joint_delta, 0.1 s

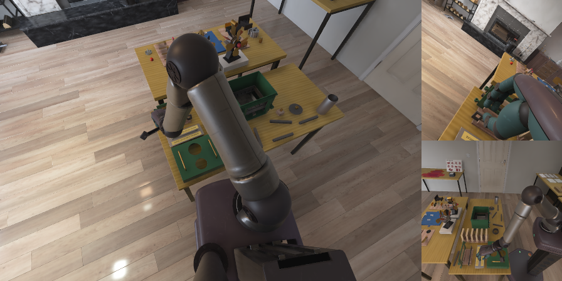R joints -30 51 8 110 19 -34 -9, 508 329 254, 20 18 -96, 90 35 25, 8, tips 16 37 122, 23 59 124, 6 61 124, -10 40 65, -21 39 59. Torso joints 835. Base. Camera 6 147 981, 46 -7 -88, -14 -99 0

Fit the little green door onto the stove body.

R578542504369442641509501t500500500i500499500m500500500r500500499l500500500 B500500500
